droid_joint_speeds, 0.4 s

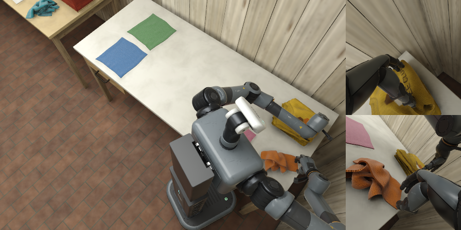R joints 58 83 -105 116 -7 0 73, 458 -180 850, 7 9 -99, 58 81 11, 32, tips 17 23 123, 26 71 124, 6 71 124, -15 71 121. L joints 62 15 -71 71 26 -77 87, 658 -52 895, 0 1 -100, -97 -24 0, 91, tips 16 7 123, 29 -101 125, 6 -100 125, -17 -101 121. Torso joints 697. Base. Camera -250 -219 2230, 16 41 -90, 89 -45 -4

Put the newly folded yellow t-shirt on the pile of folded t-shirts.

[0.00, 0.00, 0.00, 0.00, 0.00, 0.00, 0.00, 0.67, 0.000, 0.000, 0.000, 0.000, 0.000, 0.000, 0.000, 0.000, 0.000, 0.000, 0.000, 0.000, 0.00, -0.02, -0.06, -0.06, 0.01, 0.06, 0.03, 0.05, 0.000, 0.000, 0.000, 0.000, 0.000, 0.000, 0.000, 0.000, 0.000, 0.000, 0.000, 0.000, 0.000, 0.000, 0.000, 0.000]
